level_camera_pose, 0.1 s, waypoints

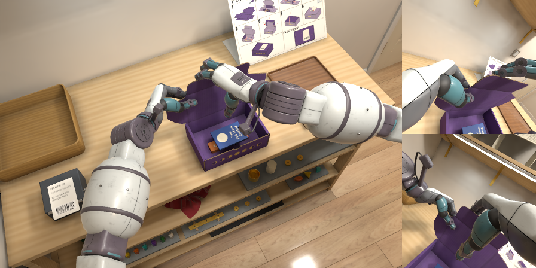R 4 746 611, -31 88 36, -56 -48 68, 113, tips 22 -8 153, 30 126 154, 6 125 155. L -72 815 647, 79 50 35, 41 -1 -91, 0, tips 21 -47 153, 25 -64 154, 6 -65 154. Base. Camera 1808, -4 84 54, 100 5 0
R501687403469588536444452568113t500500500i500500500m500500500 L482704412579550535541499409000t500500500i500500500m500500500 B500500500

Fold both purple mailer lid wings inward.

R505694393469588535442453567102t500506500i500499500m500492500 L482704412580550533539498408000t505469486i503517492m500510494
